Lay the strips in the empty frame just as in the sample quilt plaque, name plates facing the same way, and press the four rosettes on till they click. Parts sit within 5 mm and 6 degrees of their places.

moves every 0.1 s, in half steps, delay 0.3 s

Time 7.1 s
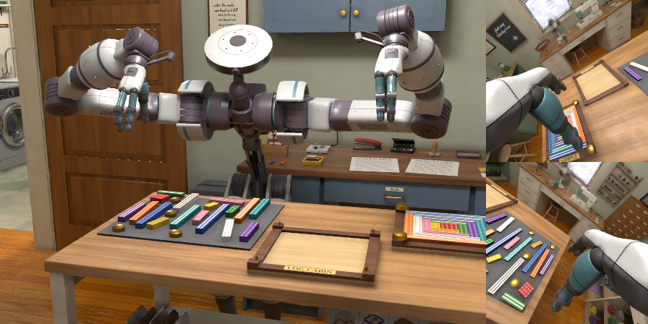C513 R420563670499600500476500403119t521486652i530630654m506630655e340553757 L592549615500600500524500597119t521514652i530370654m506370654e653568707

hold
R500494500e502508490 L500492500e493508490
R500478503e505518476 L500476503e484508480
R500462503e509514469 L501462501e478500474
R500452500e514502471 L500452500500500500500e475492471
R500450500e514496471 L500450500e466492464
R500454500e513490476 L500452500e469490466
R500466497e512490483 L499466499e473490474
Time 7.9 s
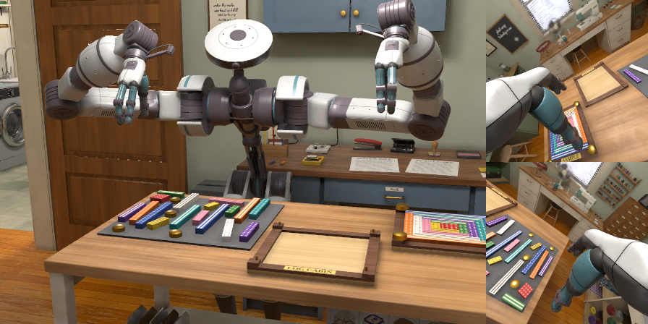C513 R420557670500600500476500403119t521486652i530630654m506630655e341555753 L592543615500600500524500597119t521514652i530370654m506370654e650568703

R500484497e507498488 L497484497e478498482
Re504506493 Le485506487
hold
L500500500
R500496500
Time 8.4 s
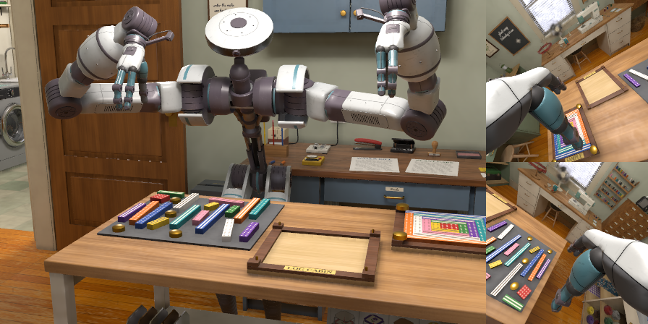C513 R420548670500600500476500403119t521486652i530630654m506630655e344553748 L592534615499600500524500597119t521514652i530370654m506370654e643566696

hold
R500500500 B500502498
B499507493
B498514486
B497520480
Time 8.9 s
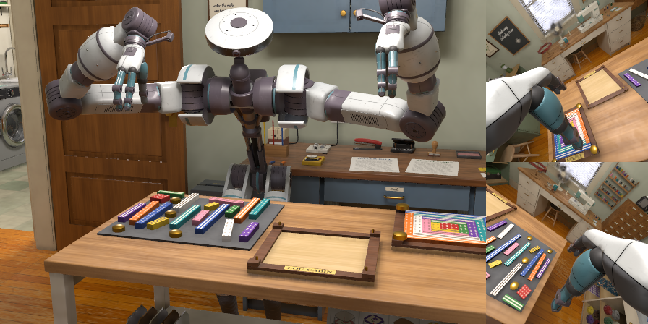C513 R420548670499600500476500403119t521486652i530630654m506630655e344554747 L592534615500600500524500597119t521514652i530370654m506370654e642567695

B497526475
B496530471
B496533467
B496535465
B496535465
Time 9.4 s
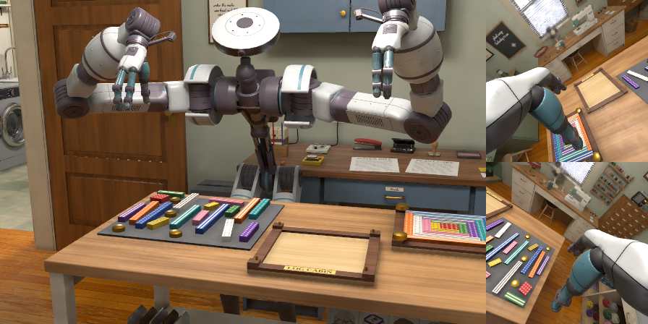C513 R420548675499600500470500405119t521486652i530630654m506630655e349554756 L588534608500600500530500595119t521514652i530370654m506370654e644567687

B496533467
B497530471
B497526475
B497520480
B498514485
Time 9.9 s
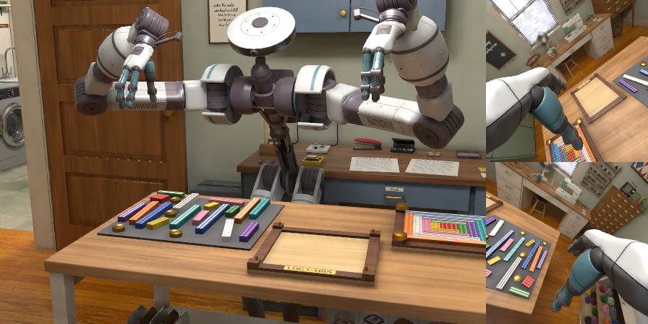C513 R422548684499600500458500409119t521486652i530630654m506630655e361554773 L580534597500600500542500591119t521514652i530370654m506370654e645567668

B499507492
hold
hold
hold
hold
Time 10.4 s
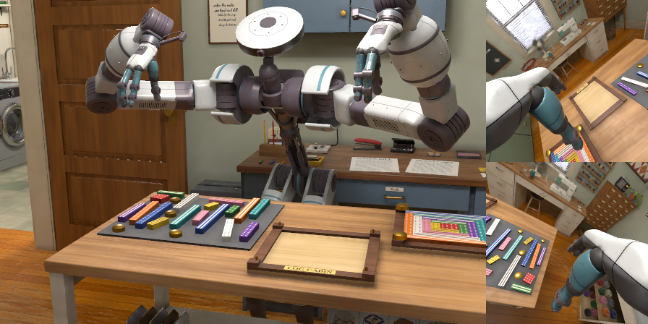C513 R424548688499600500453500412119t521486652i530630654m506630655e369554782 L576534592500600500547500588119t521514652i530370654m506370654e645567658

hold
hold
Li498500500m500510500
Li496500500m500536493
Li493500499m501564468
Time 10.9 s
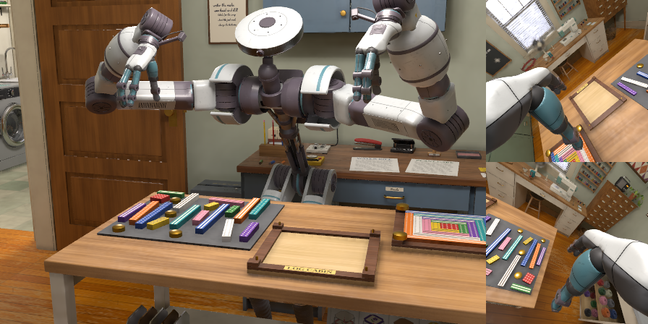C513 R423548688499600500453500412119t521486652i530630654m506630655e369554782 L576534592500600500547500588119t521514652i530370654m506370654e645567658

Li494500499m502560447
Lm503538448
hold
Li499500500
Lm500501496
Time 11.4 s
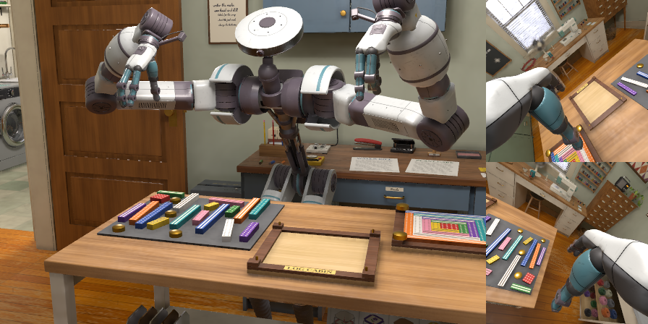C513 R423548688499600500453500412119t521486652i530630654m506630655e369554782 L576534592500600500547500588089t521514652i523371653m507438614e645567658

hold
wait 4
R490496507e497488520 Lt500499500i500508502
R478490512e493472542 Lt500495501i500512502
R458480523e491460566 Lt500492501i500514501
R444474531e490466578 Lt500490501i500512500
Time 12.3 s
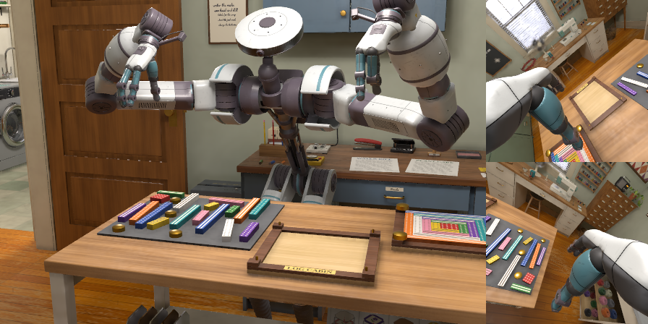C513 R423548688499600500453500412119t521486652i530630654m506630655e369554782 L576534592500600500547500588086t522514652i522371653m508445593e645567658

R429466539 Lt500490501i500510500
R421464544 Lt500489500i500510500
R416464545 Lt500489500i500511494
R416462545 Lt499489500i501511488
R418462544 Lt500491498i503510484
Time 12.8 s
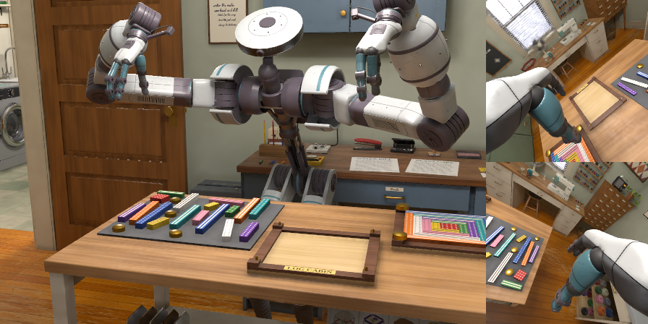C513 R411543694499600501453500412119t521486652i530630654m506630655e367547798 L576534592500600500547500588065t522503653i522389654m508445593e645567658

R421464544500500500500 Lt501490491i503509486
R429468539 Lt502489485i502509492
R440472532 Lt502490482i501509497
R457482521 Lt501491487i500506499
R474488513e502494520 Lt501491494i501505500
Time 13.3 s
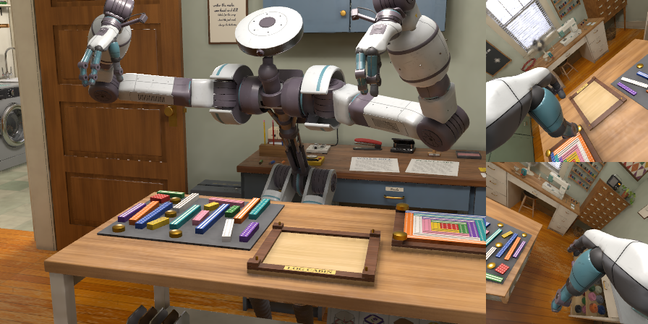C513 R389533706500600500453500412119t521486652i530630654m506630655e366548813 L576534592500600500547500588040t522486651i524407638m508445593e645567658

R488494508e501496513 Lt500490498i500504500
R497498503
Lt500497500i500502500
Lt500499500
Lt500499500
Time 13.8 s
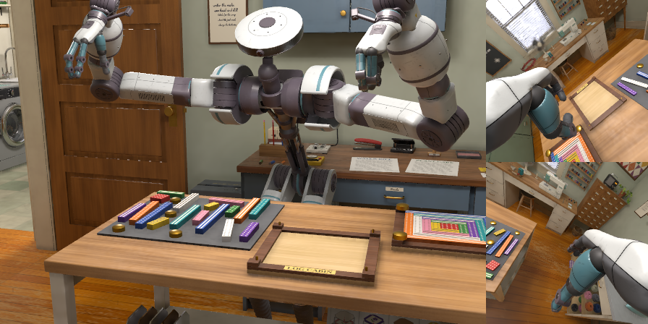C513 R379528711500600500453500412119t521486652i530630654m506630655e367547819 L576534592500600500547500588019t524471634i526417635m508445593e645567658

Lt500501500i500501500
L497502500500502500500t500498499i500504499m500500499
L483508499499506499500t500498500i500501500m500501500
L458522496500516497500t500497499i500502499m500500499e486502491
L427540495500528494500t500499500i500498500m500500501e481504488
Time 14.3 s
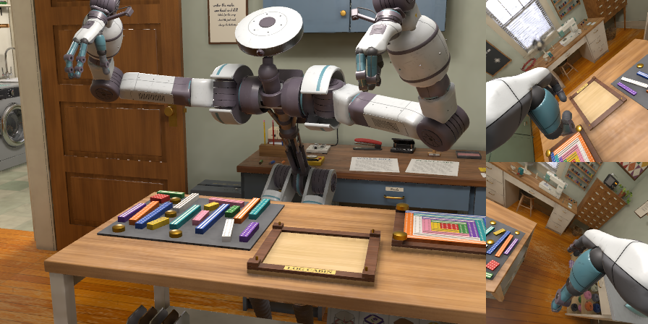C513 R379528711500600500453500412119t521486652i530630654m506630655e367547818 L576534592500600500547500588014t524467633i526419635m508445593e645567658

L397556495499540493500e475506485
L371572503499550496500e465510480
L352586512500558497500e461514479
L341600523500562497500e453514476
L335608537500564500500e451518477
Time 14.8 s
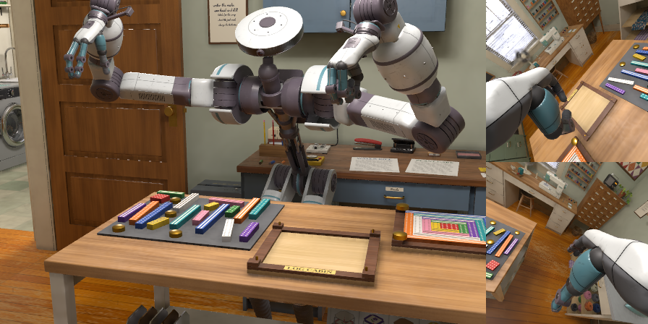C513 R379528711500600500453500412119t521486652i530630654m506630655e367547818 L558544591505600499567498574011t524464633i526420635m508446593e641568655

L334614551501566504500e450516479
L340616563503564506500e451514480
L352614570504558510500e450516481
L367608575505552511500e452518484
L389598574505546511500e458514487
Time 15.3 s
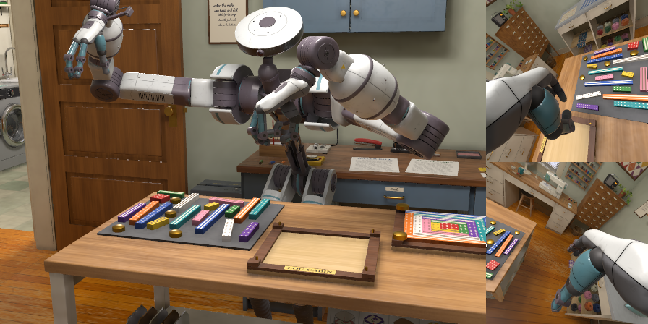C513 R379528711500600500453500412119t521486652i530630654m506630655e367547818 L516571600505600497597496525012t524464633i526419635m508446593e628571649

L409586569505538511500e465508489
L429570559504530510500e471510492
L449552545503520509500e479510495
L469534529503512506500e490506498
L488516514503506503500e497504500
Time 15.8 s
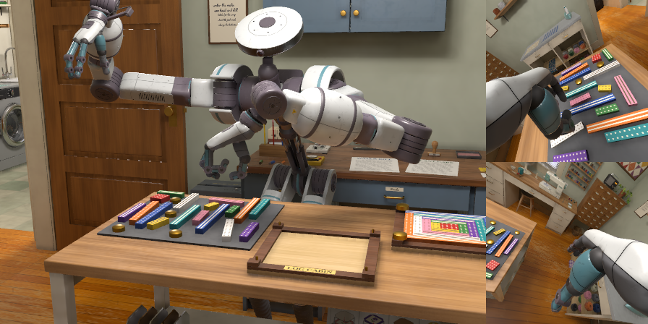C513 R379528711500600500453500412119t521486652i530630654m506630655e367547818 L485597619497600500599503483012t524464633i526419635m508446593e615574644

L497504503e500502500
hold
hold
hold
L500504497501500504500
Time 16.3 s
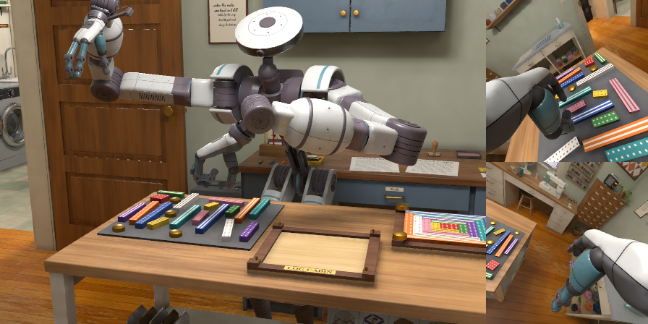C513 R379528711500600500453500412119t521486652i530630654m506630655e367547818 L479603624494600502597507475012t524464633i526419635m508446593e611575643

L502510493503500509500
L502528493501500507500
L500544497
L500552500
L499552499
L500552500e504516504
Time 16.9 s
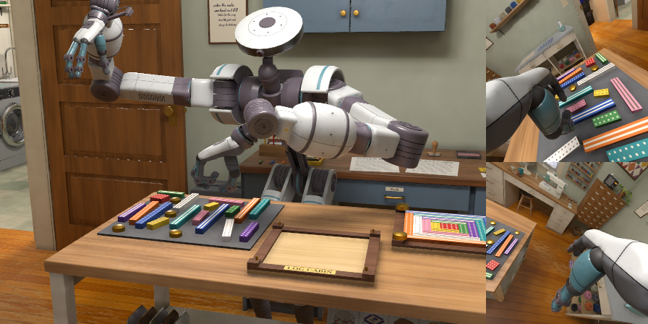C513 R379528711500600500453500412119t521486652i530630654m506630655e367547818 L479606623490599503596511475012t524464633i526419635m508446593e613578644

L499550501e504514504
L500538500
L500524500t500499500i500501500
L500510500t500495500i500504500
L500506500
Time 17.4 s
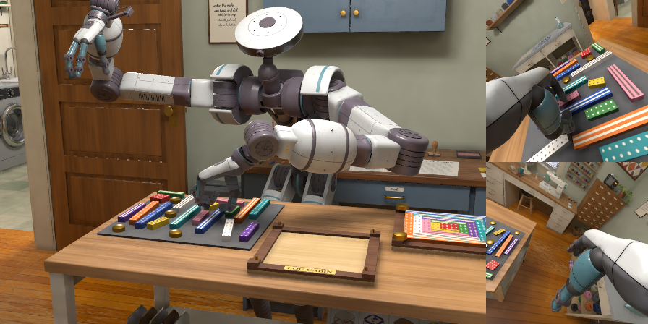C513 R379528711500600500453500412119t521486652i530630654m506630655e367547818 L479620623490599503596511475012t524464633i526419635m508446593e614583646

Li500504500
Li500504500
Lt500503500i500500501
Lt501496497i501507497m500500498
Lt502488494i503513493m500501496
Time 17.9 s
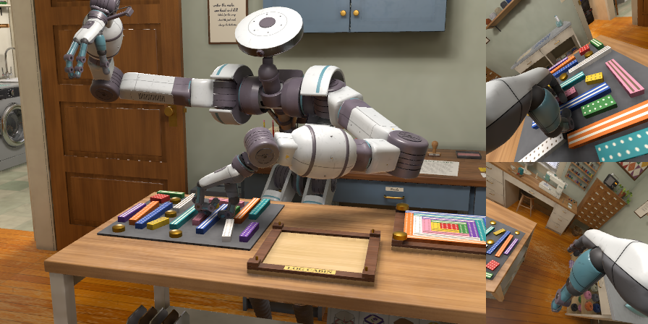C513 R379528711500600500453500412119t521486652i530630654m506630655e367547818 L479623623489599503596511475006t524460633i526423636m508446593e614585646

Lt502482492i503518491
Lt502483493i503517492m500500496
L500498500i503516492m500500496
L500494500t502484493i503515492m500500496
L500486500t502486494i503514493m500500496
L500476500t501487494i502512493m500500496
L502466496500498500500t501488495i502511494m500500496
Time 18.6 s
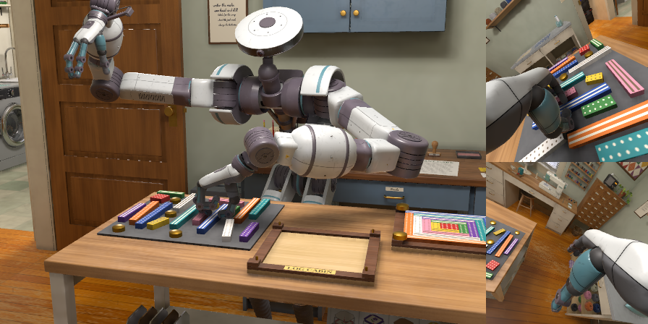C513 R379528711500600500453500412119t521486652i530630654m506630655e367547818 L479623623490599502596511475005t524461633i526424636m508446588e614585646

L506460489500494500500t501489495m500500496
L519456471500484500500t501490496i502510495m500499497
L533456453500476500500e532472505
L543460438503468500500i502509495m500498498e537468507
L546466432503464500500t501491496
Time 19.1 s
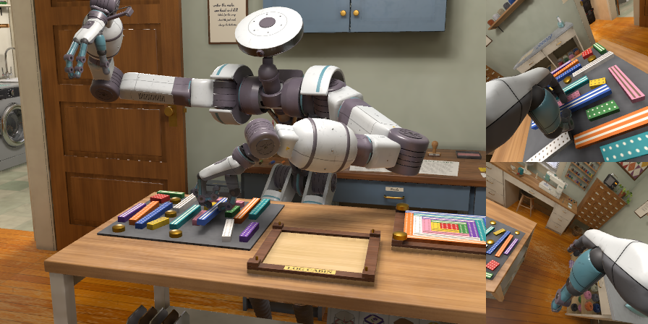C513 R379528711500600500453500412119t521486652i530630654m506630655e367547818 L479616622489599502597511477005t524461633i526425636m509446581e615583646

L547476431500462500500
L545480431500462500500
L546484429501464501500
L545486431501464501500e528482509
L547488431500462500500e528480509
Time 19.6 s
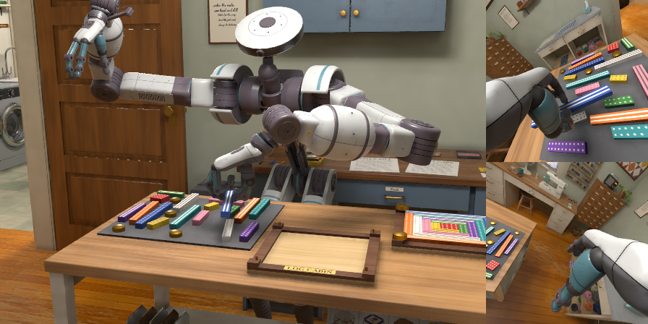C513 R379528711500600500453500412119t521486652i530630654m506630655e367547818 L490607606489599501599511506006t524461633i527425636m508444578e624576648

L547490431500462500500e521486508
L547494431500464500500e518490508
L545494431500464500500e514490506
L545496431500462500500e513488505
L545498431500462500500
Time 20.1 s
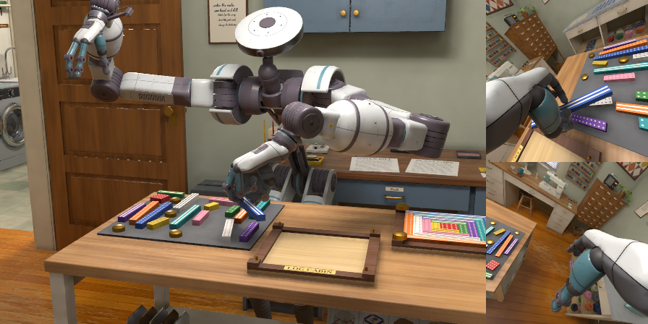C513 R379528711500600500453500412119t521486652i530630654m506630655e367547818 L503603587489599499591511540006t524461633i527425636m508444578e631572650

L545500431500464500500
L545500431499464501500
L546504429497462500500
L545506431499462499500
L545510431500464500500
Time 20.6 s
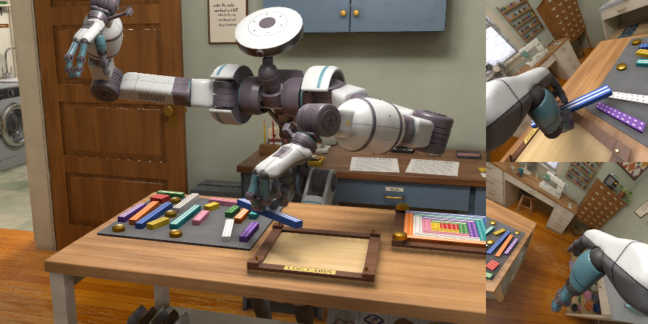C513 R379528711500600500453500412119t521486652i530630654m506630655e367547818 L515602569489599496573510568006t524461633i527425636m508444578e633570651

L545512431500464500500e489496494
L545520431500462500500e485498492
L542526433499464501500e480504491
L534538443497470500500e482512492
R500500500 L525542457499476499500e485514495
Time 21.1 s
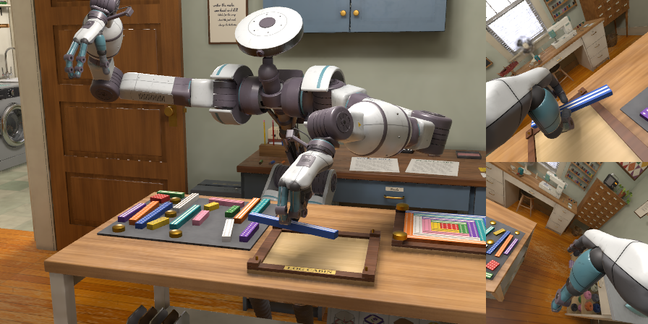C513 R379528711500600500453500412119t521486652i530630654m506630655e367547818 L528605550490599494546510588006t524461633i527425636m508444578e631570650

L513538476499486499500e492510497
L504526493
L500514500
hold
hold
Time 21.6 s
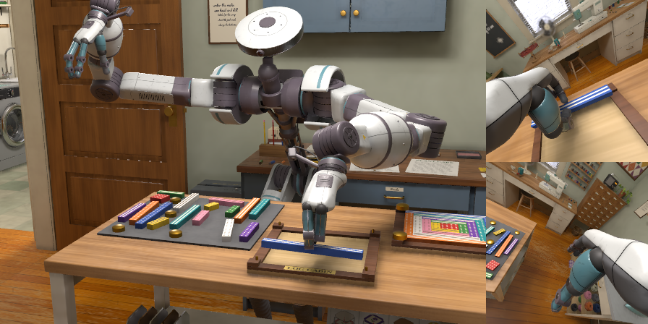C513 R379528711500600500453500412119t521486652i530630654m506630655e367547818 L536613537492599491522510597006t524461633i527425636m508444578e628572649

hold
hold
hold
L504510504500496494500
L505520506498492489500
L503526506t502490496i501508496
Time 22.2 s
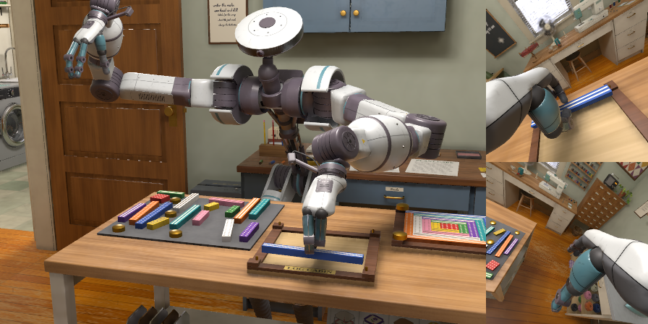C513 R379528711500600500453500412119t521486652i530630654m506630655e367547818 L536615537492599491522511597006t524461633i527425636m508444578e628572649

L500526503
L496518501
L493506501
L496502501503500503500
L497504500503500506500
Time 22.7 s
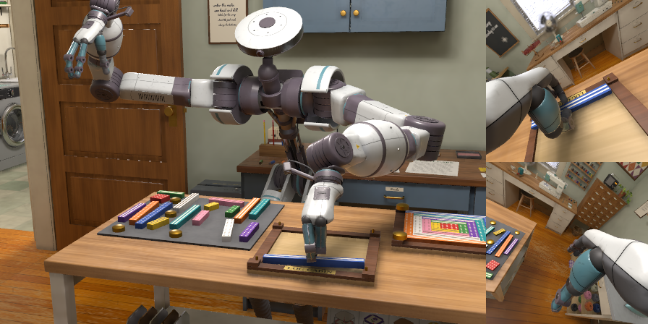C513 R379528711500600500453500412119t521486652i530630654m506630655e367547818 L537620538497599489519511598006t525461634i527425636m508444578e627574649

L499504496503500506500
L496502493t501493497i501506497
L497502494t500498499i500502499
Lt501500500i500499500
L501502499t501501500
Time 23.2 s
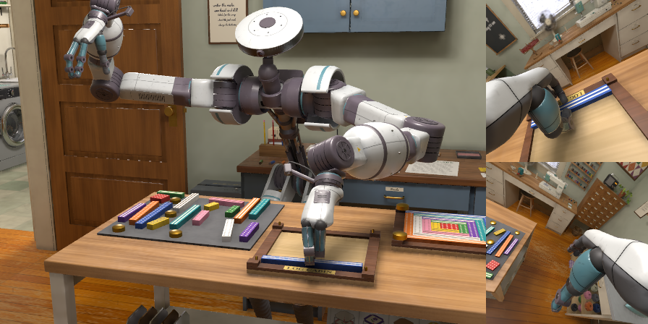C513 R379528711500600500453500412119t521486652i530630654m506630655e367547818 L536621537494599491519510598006t524461634i527425636m508444578e627575649

Lt501502500i500499500
Li500498500
Lt500504500i500496500m500501503
Li499496500m500502508
Lt499502500m500502509
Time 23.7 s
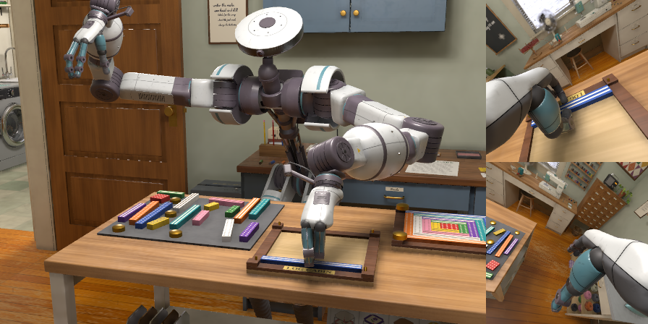C513 R379528711500600500453500412119t521486652i530630654m506630655e367547818 L536622537494599491519510598008t525462633i527423636m508444578e626575648

L500498500m500501509
L500490500i500500499m500500507
L499480501
L491470508500504500500
L482464519500508500500
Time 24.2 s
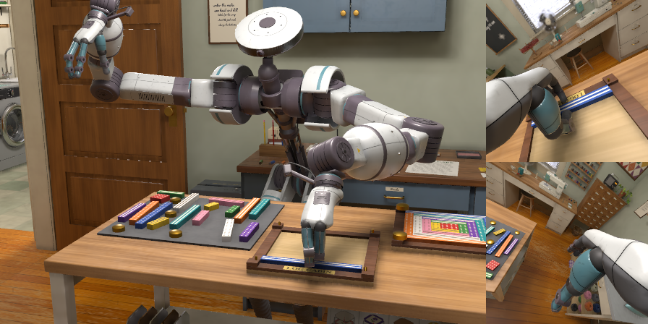C513 R379528711500600500453500412119t521486652i530630654m506630655e367547818 L536622537494599491519510598012t524465633i526419636m508446589e626575648

L463464537500518500500m500500501e507484502
L443468556500528500500e507484502
L430474568499534499500
L424482574501536499500
L421486577501538499500
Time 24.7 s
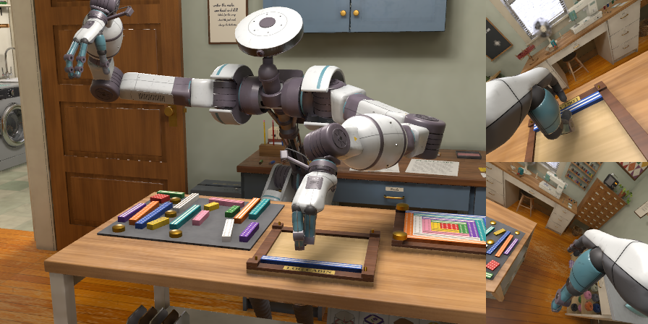C513 R379528711500600500453500412119t521486652i530630654m506630655e367547818 L530613542493599491528510595012t524465633i526419635m509446592e627573648

L421490577501538499500e486500494
L421492577501538499500e486496494
L421492577503536500500
L420494575503538500500
L420496575500538500500
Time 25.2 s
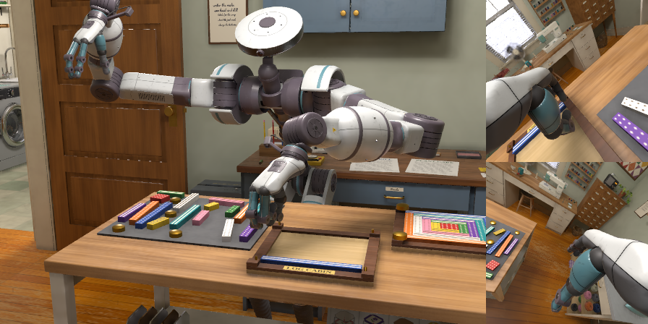C513 R379528711500600500453500412119t521486652i530630654m506630655e367547818 L510609562493600493558510581012t524465633i526419635m509446593e626572648

L421500577500538500500e468504489
L420500578501538499500e461502487
L421500577501538499500e454506486
L420502575501536499500e452510487
L421504574500536500500e449508487
